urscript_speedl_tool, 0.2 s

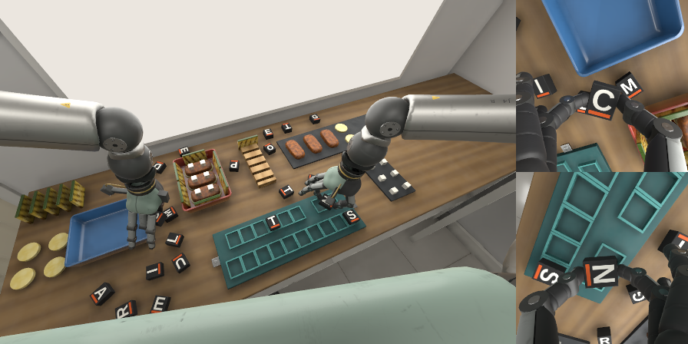R 214 561 300, -8 100 0, -83 -7 55, 35, tips 0 -28 145, 23 79 144, 0 24 146, -23 79 145. L -290 544 239, -17 98 -8, 9 10 99, 29, tips 0 25 144, 23 -86 142, 0 -22 146, -23 -78 145. Base. Camera 639, 0 81 59, 100 0 0

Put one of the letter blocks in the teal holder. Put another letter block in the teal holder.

speedl(in_tool([0.112, 0.096, 0.017, -0.24, -0.04, 0.99]), a=5) # right
rq_move(216) # right
set_thumb([0.000, 0.000, 0.000]) # right
set_index([0.000, 0.000, 0.000]) # right
set_middle([0.000, 0.000, 0.000]) # right
set_ring([0.000, 0.000, 0.000]) # right
speedl(in_tool([-0.263, -0.096, -0.029, -0.09, 0.12, 1.00]), a=5) # left
rq_move(227) # left
set_thumb([0.000, 0.000, 0.000]) # left
set_index([0.000, 0.000, 0.000]) # left
set_middle([0.000, 0.000, 0.000]) # left
set_ring([0.000, 0.000, 0.000]) # left
set_base([0.000, 0.000, 0.00])
